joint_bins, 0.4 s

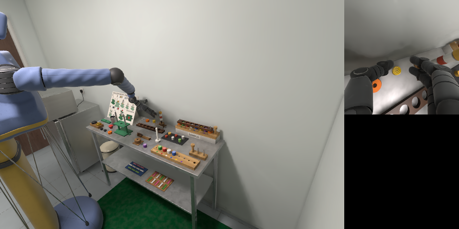R joints 83 12 -118 72 -58 -39 -115, 997 -77 938, 61 -29 -74, -15 -96 25, 39, tips 0 -31 176, 15 30 178, -15 31 178. Torso joints 909. Base. Camera 196 -1514 1702, 53 73 -43, 79 -61 -8

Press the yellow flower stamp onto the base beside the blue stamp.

124 127 126 124 133 127 126 65 128 128 128 128 128 128 128 128 128 128 128 128 128
